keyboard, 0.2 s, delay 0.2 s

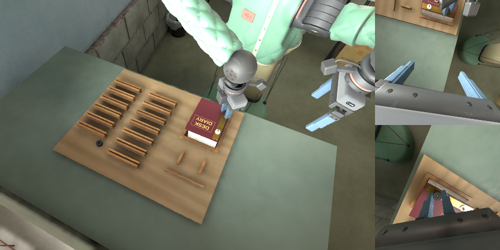R 151 605 434, 0 100 0, 32 0 -95, 20. L 356 455 339, -22 97 10, 41 0 91, 110. Base. Camera 1530, 2 85 53, 100 -2 0

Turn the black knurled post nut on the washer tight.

R> z13
